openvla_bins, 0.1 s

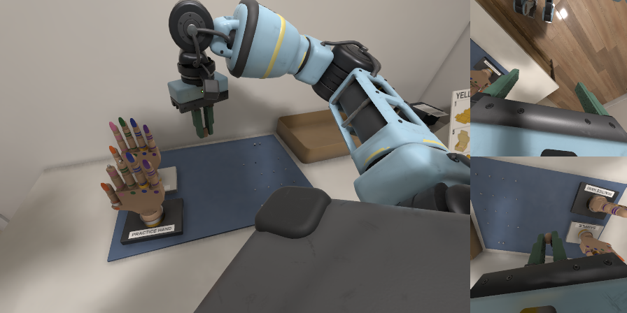R -72 -62 455, 0 74 67, -80 40 -44, 14. L -262 159 0, 0 76 65, -61 51 -61, 110. Base. Head -52 40. Camera 487, 0 -76 -64

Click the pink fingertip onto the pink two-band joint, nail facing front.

111 128 117 128 109 112 0 128 128 128 128 128 128 255 128 128 128 128 128
